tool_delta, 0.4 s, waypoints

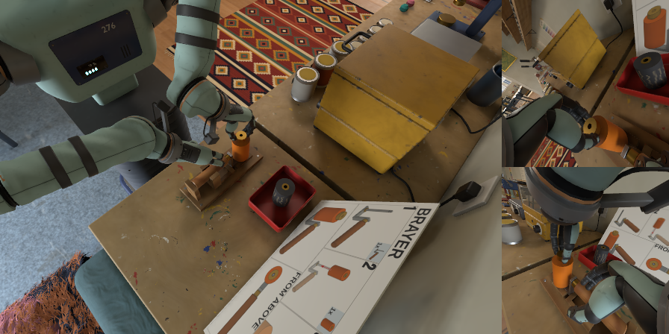R -84 543 337, 14 84 52, 92 9 -39, 39, tips 13 13 105, 18 65 105, 4 66 105. L -6 526 383, 0 100 0, -88 0 -47, 21, tips 12 -23 104, 18 -58 106, 4 -55 105. Base. Camera 644, 3 88 48, 100 -4 0

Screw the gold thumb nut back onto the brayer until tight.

R494500510500500500499t500500500i500500500m500500500 L499499500500500538485t501491498i500506499m500502500 B500500500
